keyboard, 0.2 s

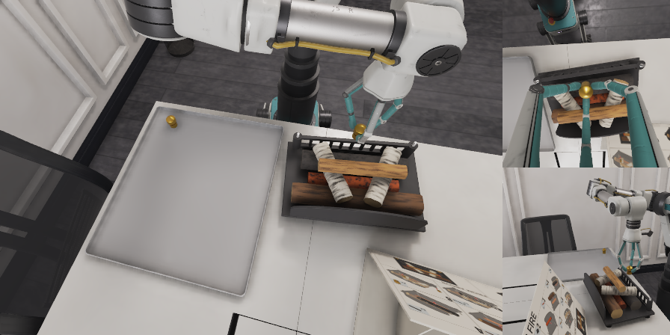R 220 542 369, -1 100 0, 68 1 -73, 24, tips 0 -19 198, 15 9 198, -16 9 199. Base. Camera 694, -6 89 46, 100 7 0

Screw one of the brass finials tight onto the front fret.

> d48 f3 q8 x15
